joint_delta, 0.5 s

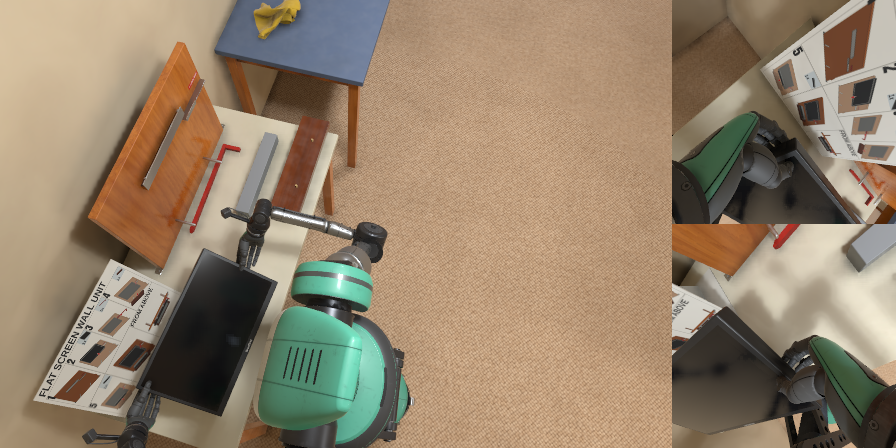R joints -20 37 26 118 74 -85 80, 355 -297 881, 7 92 -40, 37 -39 -84, 23, tips 14 43 122, 21 80 125, 4 82 126, -13 79 121, -28 76 110. L joints 75 55 -88 96 -84 41 -69, 536 98 911, 6 -94 -32, -39 -32 86, 24, tips 11 -29 123, 21 -68 125, 4 -69 127, -13 -73 122, -29 -73 109. Torso joints 286. Base. Camera -31 48 2302, 7 -35 -93, -99 -16 -2

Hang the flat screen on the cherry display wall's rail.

R497500504504500499505485t508522489i500478496m501483495r500494499l500500500 L509498496504491514525485t518467486i500518494m500517493r500511497l498506499 B492403503
